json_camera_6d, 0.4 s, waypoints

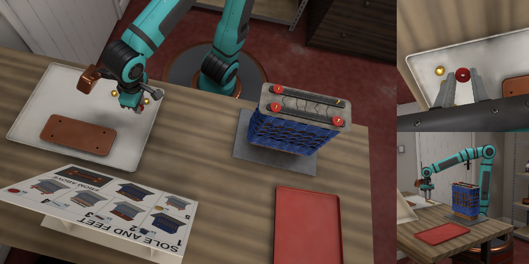R -192 -84 854, -4 40 91, -24 88 -40, 26. Base. Camera 826, 5 -40 -91
{"arm": {"position": [-0.192, -0.084, 0.854], "rotation": [0.970, 0.235, -0.066, -0.242, 0.884, -0.401], "gripper": 0.026}, "base": [0.000, 0.000, 0.000]}

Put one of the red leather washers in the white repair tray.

{"arm": {"position": [-0.199, -0.064, 0.903], "rotation": [0.967, 0.246, -0.061, -0.249, 0.883, -0.397], "gripper": 0.000}, "base": [0.000, 0.000, 0.000]}
